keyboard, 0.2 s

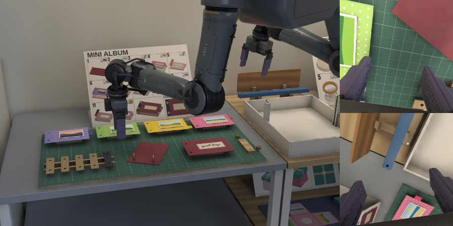R 328 510 1735, -13 98 12, 70 18 -69, 94. L -175 632 1411, 0 100 -1, 23 -1 -97, 74. Base. Camera 702, 0 37 93, 100 1 0

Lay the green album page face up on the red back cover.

L> a16 f2 w46
